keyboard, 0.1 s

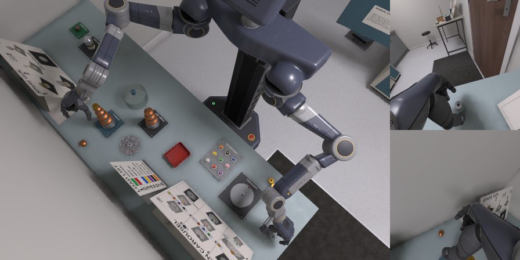R -451 1025 416, -3 94 -35, -99 1 11, 48, tips 15 4 125, 15 89 126, 6 43 74, -10 41 66, -21 39 59. L 325 1248 -25, -20 94 -28, -82 0 58, 33, tips 15 -14 124, 15 -79 125, 6 -44 74, -10 -40 66, -21 -39 59. Base. Camera 1300, 0 94 33, 100 0 0

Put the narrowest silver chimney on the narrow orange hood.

L> a1
